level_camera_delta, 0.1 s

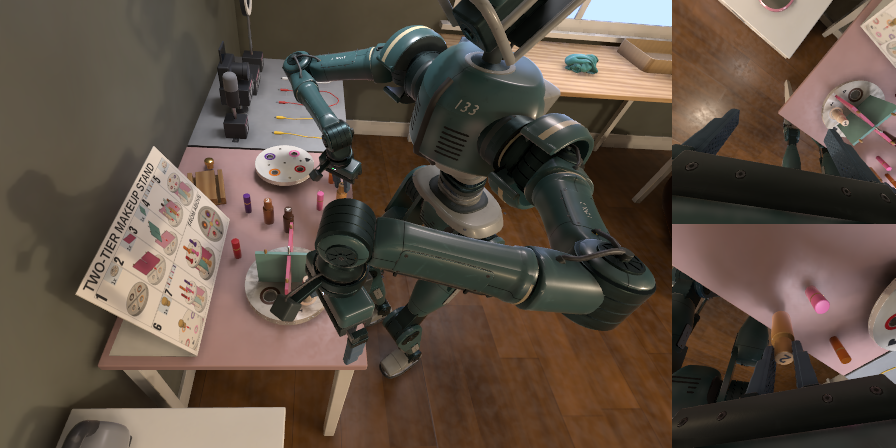R 77 714 801, 15 96 23, -83 0 56, 22. L 36 512 262, 0 100 0, -45 0 89, 110. Base. Camera 836, 6 74 67, 100 -8 0

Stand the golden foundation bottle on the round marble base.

R505495469500467500492 L500500500 B500500500
